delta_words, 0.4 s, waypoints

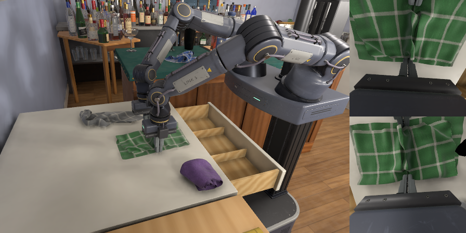R -87 503 784, 6 99 -16, -92 0 -39, 2. L -37 507 661, -3 100 4, 92 1 39, 2. Base. Camera 1301, 2 49 87, 100 -4 0

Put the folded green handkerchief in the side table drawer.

R right 16 up 140 away 11 tipaway 1 close 2 L right 19 up 145 away 9 tipaway 0 close 2 B500500500
